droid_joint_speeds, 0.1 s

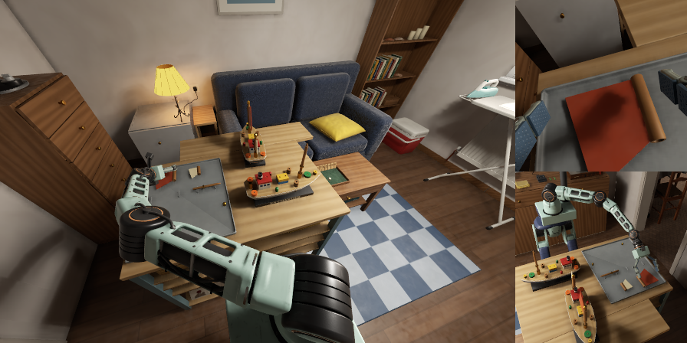R joints -60 87 -57 50 22 18 50, 773 419 887, 82 1 -58, 1 -100 0, 131. Torso joints 394. Base. Head -16 45. Camera -2 113 1533, 68 -19 -71, -27 -96 0

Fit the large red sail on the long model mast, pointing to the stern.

[-0.02, 0.03, 0.01, 0.06, 0.01, -0.07, 0.02, 0.05, 0.000, 0.000, 0.000, 0.00, 0.00, 0.00]
